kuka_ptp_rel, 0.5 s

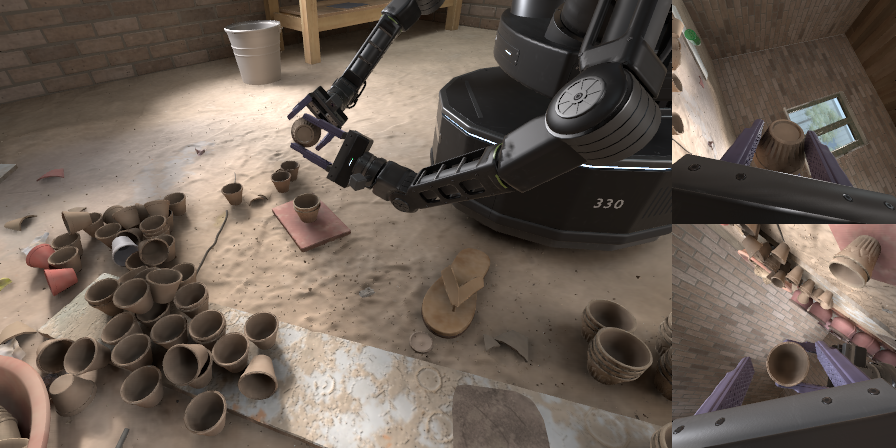R joints 24 102 30 54 47 55 -14, 602 122 214, 20 98 -1, -66 13 -74, 85. L joints 77 105 41 87 71 59 43, 593 193 238, 89 -32 33, -43 -34 84, 56. Torso joints 22. Camera 395 876 554, 15 -76 -63, -99 -16 -5

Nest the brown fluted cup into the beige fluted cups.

R: PTP_REL {A1 -1.46, A2 0.33, A3 1.65, A4 1.82, A5 0.94, A6 -2.96, A7 -1.55}
L: GRIP(52.3)
